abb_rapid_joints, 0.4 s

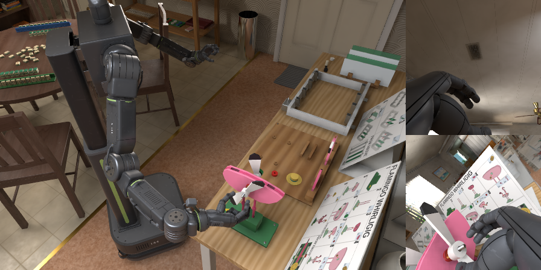R joints -21 26 68 79 108 -64 17, 298 -618 215, 82 58 -2, 56 -80 -20, 36, tips 13 15 104, 20 63 105, 5 64 105, -9 34 55, -18 33 50. L joints 36 46 -70 67 32 73 64, 519 182 221, 22 -97 0, -44 -10 -89, 36, tips 13 -15 105, 20 -64 106, 5 -64 106, -8 -34 55, -18 -33 50. Torso joints 827. Base. Camera 62 -1070 981, 21 69 -70, 94 -33 -4
T_ROB_R: MoveAbsJ [-21.2,25.9,68.0,79.2,108.4,-64.5,17.2], vmax, fine, tool0;
T_ROB_R: g_MoveTo 35.7;
T_ROB_R: Set_thumb [12.9,15.3,104.5];
T_ROB_R: Set_index [20.5,63.3,105.4];
T_ROB_R: Set_middle [5.2,63.8,104.9];
T_ROB_R: Set_ring [-8.7,33.9,55.2];
T_ROB_R: Set_little [-18.0,32.7,50.3];
T_ROB_L: MoveAbsJ [36.4,46.3,-70.4,67.2,32.4,73.3,63.6], vmax, fine, tool0;
T_ROB_L: g_MoveTo 36.4;
T_ROB_L: Set_thumb [13.0,-14.9,104.8];
T_ROB_L: Set_index [19.9,-63.8,105.5];
T_ROB_L: Set_middle [5.0,-64.0,105.8];
T_ROB_L: Set_ring [-8.0,-33.8,55.1];
T_ROB_L: Set_little [-17.9,-33.2,49.7];
Set_torso [826.5];
Set_base [0.0,0.0,0.0];

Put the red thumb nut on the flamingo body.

T_ROB_R: MoveAbsJ [-30.1,20.7,67.3,86.3,99.0,-62.6,12.0], vmax, fine, tool0;
T_ROB_R: g_MoveTo 36.0;
T_ROB_R: Set_thumb [13.1,15.8,104.5];
T_ROB_R: Set_index [20.4,62.5,105.4];
T_ROB_R: Set_middle [5.3,63.9,104.9];
T_ROB_R: Set_ring [-8.7,34.0,54.8];
T_ROB_R: Set_little [-17.3,32.7,50.5];
T_ROB_L: MoveAbsJ [36.5,46.2,-70.4,67.0,32.4,73.3,63.7], vmax, fine, tool0;
T_ROB_L: g_MoveTo 36.3;
T_ROB_L: Set_thumb [13.5,-15.2,104.9];
T_ROB_L: Set_index [20.4,-63.4,105.5];
T_ROB_L: Set_middle [4.9,-64.1,105.7];
T_ROB_L: Set_ring [-8.0,-33.9,55.3];
T_ROB_L: Set_little [-17.5,-33.3,49.2];
